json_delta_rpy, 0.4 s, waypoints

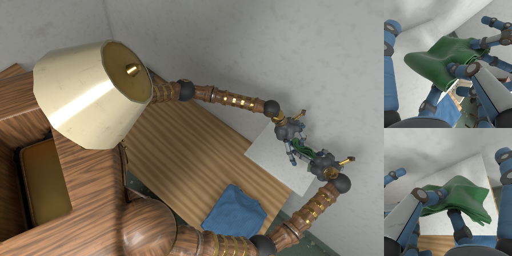R 963 -207 1344, 47 53 -70, -47 -52 -71, 5, tips 0 -15 180, 116 0 177, -4 10 184, -115 0 178. L 924 -103 1345, 49 -56 -67, 44 -50 74, 5, tips 0 10 179, 115 0 177, -5 -15 182, -116 0 177. Base. Camera 114 -361 2520, 26 42 -87, 90 -44 6

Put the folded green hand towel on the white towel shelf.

{"right": {"position": {"x": 30.8, "y": 26.2, "z": -25.9}, "rotation": {"roll": 0.0, "pitch": 0.0, "yaw": 10.8}, "grip": 0.00, "thumb": {"thumb_x": 0.0, "thumb_y": 17.9, "thumb_z": -10.3}, "index": {"index_x": -0.4, "index_y": 0.0, "index_z": -0.8}, "middle": {"middle_x": 3.7, "middle_y": -30.2, "middle_z": -17.4}, "ring": {"ring_x": 0.0, "ring_y": 0.2, "ring_z": -0.4}}, "left": {"position": {"x": 9.4, "y": 17.1, "z": -25.5}, "rotation": {"roll": 0.1, "pitch": -0.3, "yaw": 11.0}, "grip": 0.00, "thumb": {"thumb_x": 0.0, "thumb_y": -15.2, "thumb_z": -9.2}, "index": {"index_x": -0.1, "index_y": 0.0, "index_z": 0.4}, "middle": {"middle_x": 4.8, "middle_y": 28.0, "middle_z": -17.2}, "ring": {"ring_x": -0.5, "ring_y": 0.0, "ring_z": -0.6}}, "base": {"forward": 0.1, "left": 0.0, "turn_left": 0.0}}
